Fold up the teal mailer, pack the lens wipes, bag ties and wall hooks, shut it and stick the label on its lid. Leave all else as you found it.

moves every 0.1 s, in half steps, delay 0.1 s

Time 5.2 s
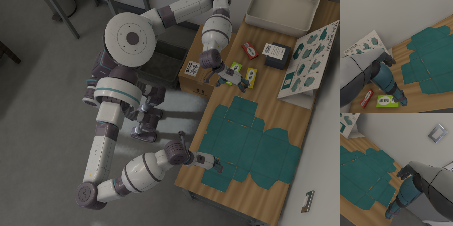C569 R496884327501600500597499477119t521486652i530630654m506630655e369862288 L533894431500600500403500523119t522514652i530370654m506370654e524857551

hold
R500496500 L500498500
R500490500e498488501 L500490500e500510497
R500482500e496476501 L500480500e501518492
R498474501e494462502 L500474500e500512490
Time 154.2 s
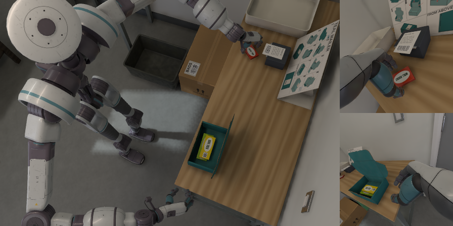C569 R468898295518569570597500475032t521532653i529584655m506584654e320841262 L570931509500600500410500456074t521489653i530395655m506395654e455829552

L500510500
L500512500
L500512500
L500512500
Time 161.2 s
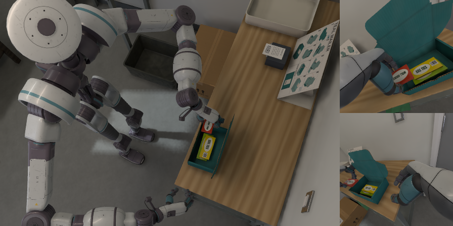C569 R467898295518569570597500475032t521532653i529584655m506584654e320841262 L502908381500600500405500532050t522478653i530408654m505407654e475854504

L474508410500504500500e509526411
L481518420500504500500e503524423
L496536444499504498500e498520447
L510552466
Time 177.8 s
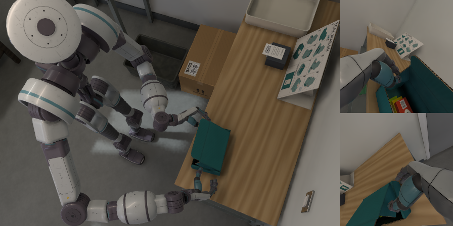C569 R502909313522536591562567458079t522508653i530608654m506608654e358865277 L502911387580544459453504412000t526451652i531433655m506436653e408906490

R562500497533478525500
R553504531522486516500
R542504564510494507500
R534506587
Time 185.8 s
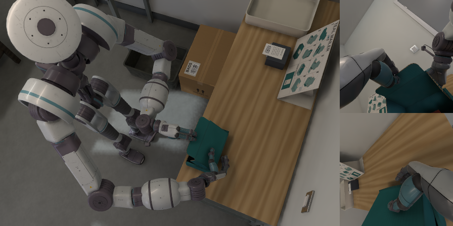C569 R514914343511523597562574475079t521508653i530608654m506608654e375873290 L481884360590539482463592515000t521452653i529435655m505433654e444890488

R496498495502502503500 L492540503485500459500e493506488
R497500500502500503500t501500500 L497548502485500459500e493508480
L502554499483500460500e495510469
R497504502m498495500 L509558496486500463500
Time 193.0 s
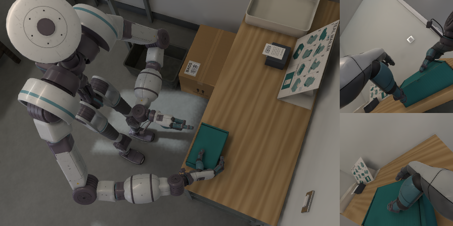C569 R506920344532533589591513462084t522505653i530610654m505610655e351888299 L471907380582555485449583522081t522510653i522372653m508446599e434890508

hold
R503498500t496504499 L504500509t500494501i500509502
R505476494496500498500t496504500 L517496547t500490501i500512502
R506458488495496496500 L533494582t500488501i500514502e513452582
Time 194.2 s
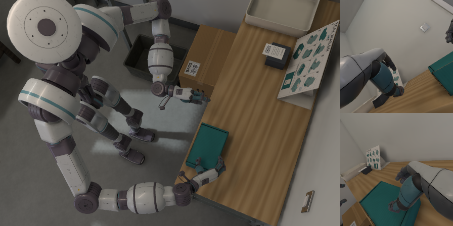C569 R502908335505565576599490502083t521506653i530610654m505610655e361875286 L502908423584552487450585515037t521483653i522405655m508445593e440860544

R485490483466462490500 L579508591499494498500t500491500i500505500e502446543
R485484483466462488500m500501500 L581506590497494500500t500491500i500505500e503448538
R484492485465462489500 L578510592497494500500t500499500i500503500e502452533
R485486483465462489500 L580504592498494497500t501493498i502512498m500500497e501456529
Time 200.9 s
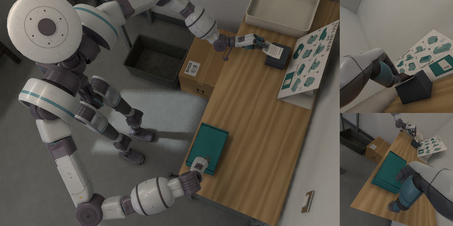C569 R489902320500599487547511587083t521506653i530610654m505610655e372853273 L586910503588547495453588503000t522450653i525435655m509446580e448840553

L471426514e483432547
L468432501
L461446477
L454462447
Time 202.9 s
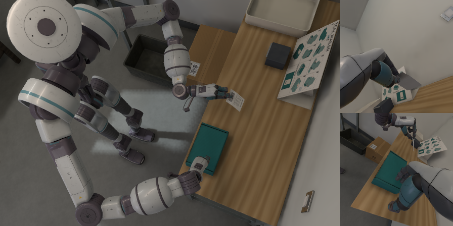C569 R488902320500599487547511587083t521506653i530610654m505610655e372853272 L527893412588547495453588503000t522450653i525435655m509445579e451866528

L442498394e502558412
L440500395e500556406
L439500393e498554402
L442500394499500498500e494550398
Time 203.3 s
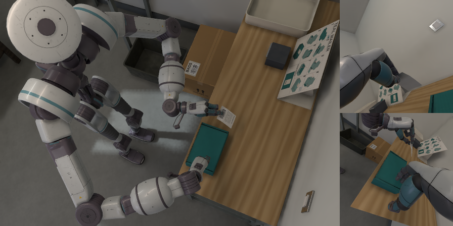C569 R488902320500599487547511587083t521506653i530610654m505610655e372853273 L514893388588547496453588503000t522450653i525435655m509445579e452878507

L442500394e490546396
L441502397e487540398
L446508403e484534400
L455516412e482528411
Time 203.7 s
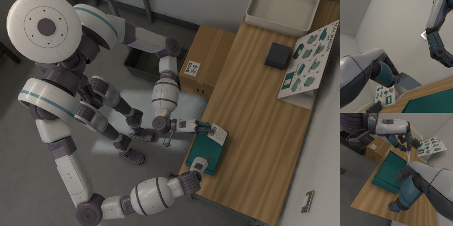C569 R488902320500599487547511587083t521506653i530610654m505610655e372853273 L501893366588547496453589502000t522450653i525435655m509445579e449887485

L464526424e480524423
L472540451e479520448
L475550483499502496500e477516479
R503502508 L478552504500502493500e479514498
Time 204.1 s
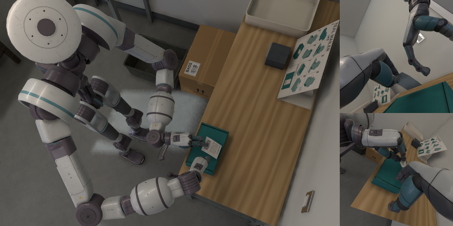C569 R488902320500599487547511587083t521506653i530610654m505610655e372853273 L495901355589545496455589502000t522450653i525435655m509445579e444892473

R509508518 L480546510e484510502
R515516527 L483540507499500496500
R518520531 L485536506501500494500
R515520527 L489528505t502491497m500499500
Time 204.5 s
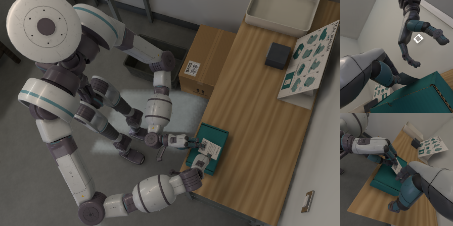C569 R491905325500599487547511587083t521506653i530610654m505610655e376855275 L491910356591541496459591502000t522450653i525435655m509445579e441894473

R506508515 L497512502499500498500
hold
hold
R499502498 L497502500
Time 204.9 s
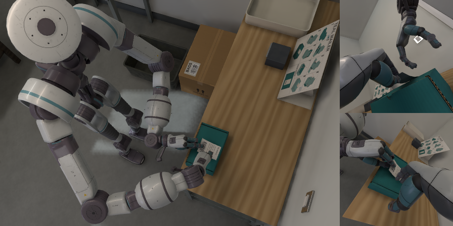C569 R492906327500599487547511587083t521506653i530610654m505611655e377856276 L490912357591541495459591502000t522450653i525435655m509444579e440895473

hold
hold
hold
hold
R511506525 L500498500t501495499i501506498
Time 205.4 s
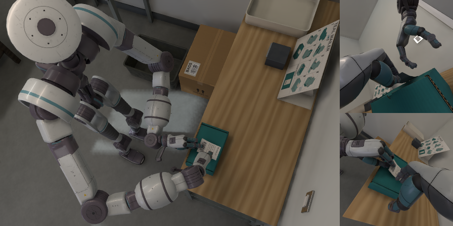C569 R492906327500599487547511587083t521506653i530610654m505611655e376856276 L490912357591541495459591502000t522450653i525435655m509444579e440895473

R523514548 L500496500t499500500i500501500
R528516559 L501496502t500501500i500499500
R527514554 L501494502
R517518540e525508517 L500494500t500501500i499496501
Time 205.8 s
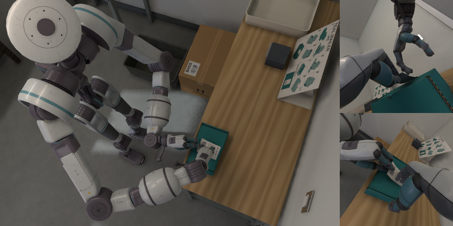C569 R497909336500599487547511587083t521506653i530610654m505611655e384859282 L490911357591541496459591502000t521452653i525435655m509444579e440895474

R507524522 L499494498t501500499i499492501
R503528508 L500494497t501504499i499491499m500500501
R501528502 L502492499t500510500i499490499m500501506
R500520500 Lt500512500i499489499m500502509
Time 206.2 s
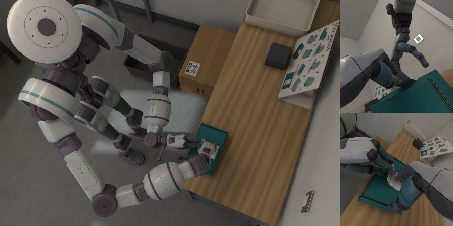C569 R499913341500599488547511587083t521506653i530609654m505611655e385861284 L490910356591541495459591502000t522457653i525431656m509444579e440895474

Lt500509499i499492500m500499507
Ri500501501 Lm500500506
Ri500502501 Lt500500499m500501504
Lt500496499m500501505
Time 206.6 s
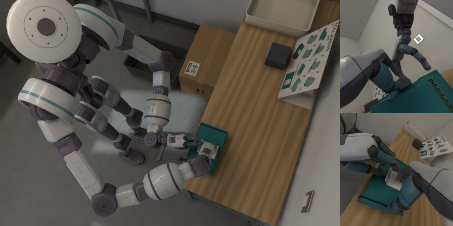C569 R499914341501599489547510588083t521506653i530608655m505611655e384862284 L490910357591541495459591502018t521472653i524421655m509445589e440895474

Ri500503500 Lt500494499m500500503
Lt500492499
Lt500491499
Ri500504500 Lt500490499
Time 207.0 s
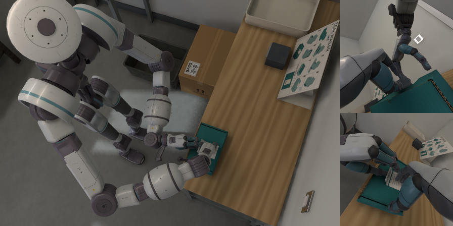C569 R499914341501599489547509588083t521506653i530609655m505611655e384862284 L490910357591541495459591502017t521471653i524421655m509446592e440895474

L496496501t500490499
L488496504t500490499
L484496505t500489498
Ri499504499 L482496506t500488498
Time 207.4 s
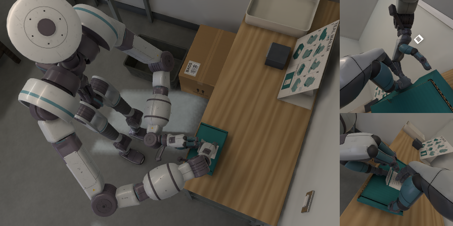C569 R499914341501599489547509588083t521506653i531609655m505611655e384862284 L489910357591541496459591502015t522468654i524421655m509446592e440895474

L473494510e498500507
L459492515t500488497e483506515
R499510498 L451494518t500493498e458520521
L448496521t499500500e452524523
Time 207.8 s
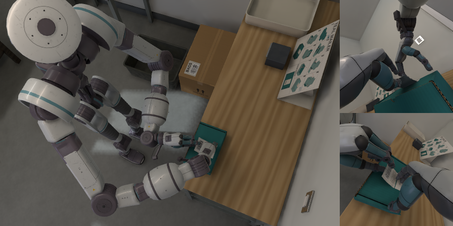C569 R499915341501599489547510588084t521506653i530612654m506610654e384861284 L482909360591541495459591502004t522458652i524421655m509446592e435897477

Ri499500500 L463496517t500505501
L486498508t500506502
Ri500498500
Ri500498501m501500500
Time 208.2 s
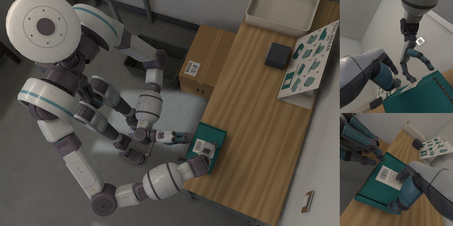C569 R499915341501599489547510588084t521506653i529612654m505610654e384861284 L476908362591541495459591502008t521461653i524421655m509446592e432899480

Ri500498501
hold
Ri500497500
hold
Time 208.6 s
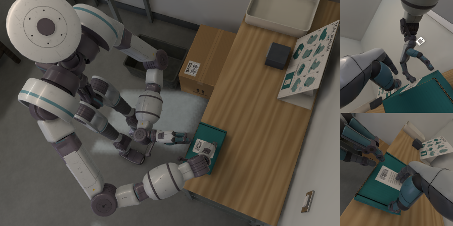C569 R499914341501599489547509588084t521506653i529612655m506610654e384861284 L476908362591541495459591502009t521462653i524421655m509446592e432899480

hold
Ri501496501 L530496530505520516500e496490580
L558492562508540531500e496468657
Rm499500500 L571492579509548536500e526436677
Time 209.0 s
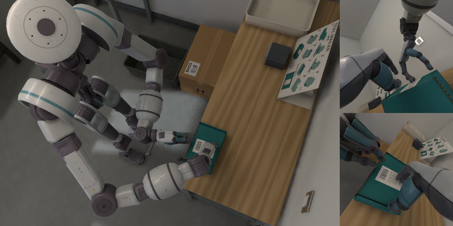C569 R499915341501599489547509588085t521506653i530613654m506610654e384862284 L480908366587548488452588508009t521462653i524421655m509446592e431896495

Ri500494501 L572494574506544532500e557408655
L567510550503530520500
L558522525500514507500
Ri500497500 L533538508
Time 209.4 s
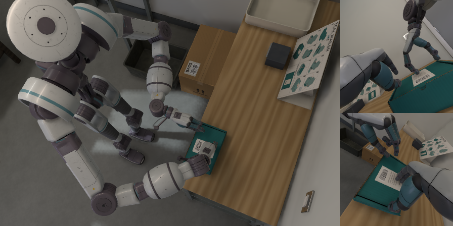C569 R499914341501599489547510588083t521506653i530609655m505610654e384861284 L494909378571564470441577525009t521462653i524421655m509446592e439882518

R494510495i500497500 L514534502
R478510497 L503522500
R456510495494502502500 L501510502
R444510494 Lt500505501
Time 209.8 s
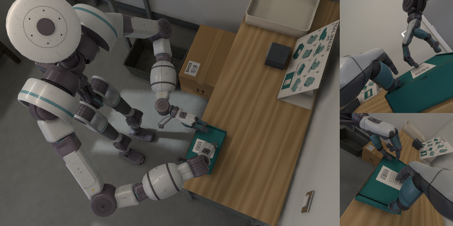C569 R496914341501599489548510587083t521506653i529609655m505610654e380862282 L496915379571564469442577526004t522458652i524421655m509446592e439882518

R440510497i501497500 Lt499507501
R444510504497500502500 Lt499508501
R451508514 Lt499509502
R470508527i502499500 Lt499510502
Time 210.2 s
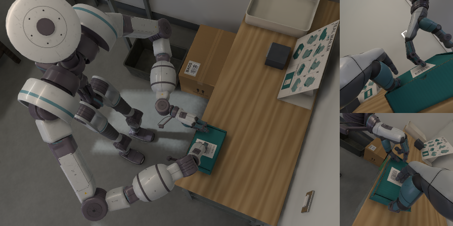C569 R484915341501599488549510587082t521506653i529608655m505610654e371862278 L496915379571564469442577526004t522458652i524421655m509446592e439882518

R491506539i502500500 Lt499511502
R508506544i502502500 L503504500501500502500t499511502
R519506543i501505500 Lt499512502
R533506525i500506500 Lt499513503
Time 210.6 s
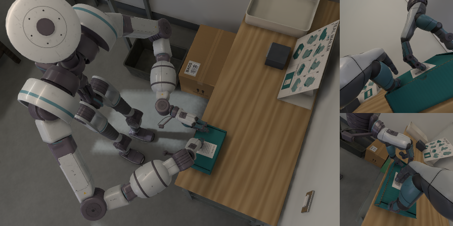C569 R483915349501599487549511587080t521506653i531604654m505610654e374864282 L497915379570564469442577526006t522459652i524421655m509446592e439882518

R544506502i500508500 L500506500
R549506486i499508500 Lt499513503
R552506479i499507500 Lt498514502
R551506475i498505500
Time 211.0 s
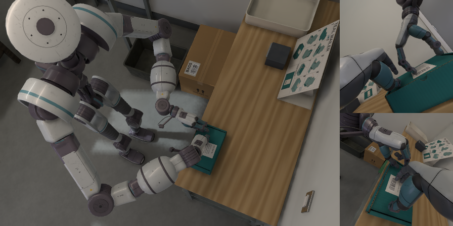C569 R492915350500599488548511587083t521506653i532610655m505610654e382864285 L497914379570564469442577526006t522460653i524421655m509446592e439882518

R547508473 Lt498515502
R528508464i497501500
R504508455i497499500 Lt498516502
R486508451i497496500
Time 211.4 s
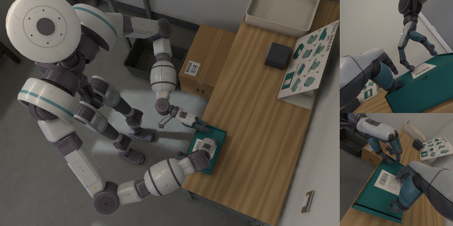C569 R499914344500599488548510587087t521506653i530617654m505610654e385862285 L497914379570564469442577526006t522460653i524421655m509446592e439882518

R476508453i499494500 Lt498517503
R465508476i500493501m501500500 Lt498517503
R457508499i501492501 Lt498518503
R469506508i501497501m501499501
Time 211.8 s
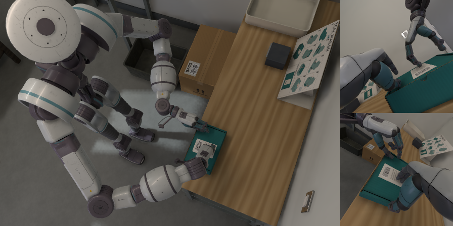C569 R493915338501599488549510587084t521506653i528611654m505611654e378862281 L497914379570564469442577526007t521461653i524421655m509446592e439882518

hold
Ri502497500 Lt498518502
Lt498519502
R498504497i502497500 L500508503t498520502i500499500
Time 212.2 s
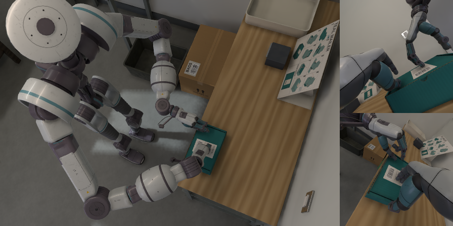C569 R491915339501599488549510587084t521506653i529611654m506610654e377862281 L497914379570564469442577526007t522461653i524421655m509446592e439882518

R497482492 L497484510t498525502i499495500e507492510
R494454485e502474479 L495456516t498530501i499492500e513482521
R482438476i500499500 L494442529t498529499i498489500e509472533
R466440463i499501500 L496440545t500514498i498489500e506464545
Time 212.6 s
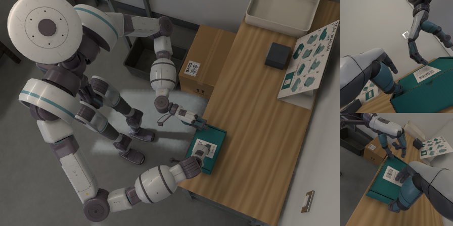C569 R489906335501599486549511587082t521506653i531609655m506610655e376857277 L496906382570564469441577526038t520488654i523414655m509446592e441879522

R450450452501500502500 L491452562t501498499i499489500e501456559
R440452442 L489458570t502491500i500491500e497452567
R437450437i500501500 L493456572t501491500i500495500e494446569
R435456439 L492460573t501494500e493442568
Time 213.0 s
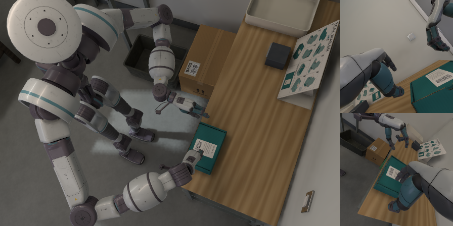C569 R477895324501599487549511587083t521506653i530610655m506610655e363850268 L494896397570564469441577526041t521486653i522402655m509446592e440868537

R437452437 L492460573500498500500e493436568
R439454441 L492464570
R462470461 L496476545
R485494486
